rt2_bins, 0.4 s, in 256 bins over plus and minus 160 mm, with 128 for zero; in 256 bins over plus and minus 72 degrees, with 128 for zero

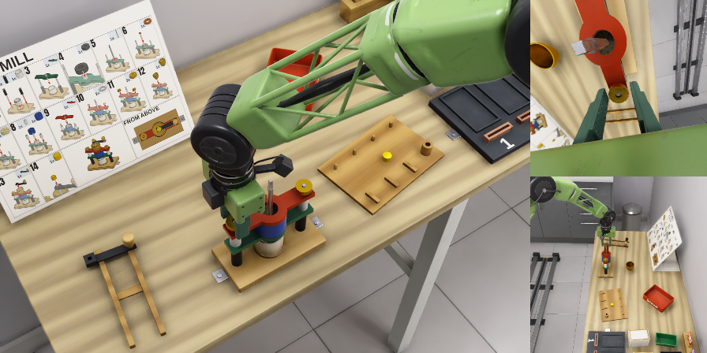R 928 173 137, 0 0 -100, -88 48 0, 36. Base. Camera 576 704 1099, 30 -53 -79, -87 -50 1

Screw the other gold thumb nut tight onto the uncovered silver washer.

0 128 128 128 128 128 191 166 128 128 128
